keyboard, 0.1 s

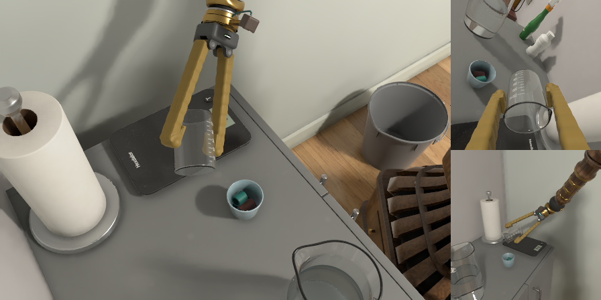R -67 700 482, -23 53 -82, -65 -70 -28, 86. Camera 844, -1 83 55, 100 1 0

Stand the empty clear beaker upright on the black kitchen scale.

> a6 f2 w8 i4 q1 j1 x10
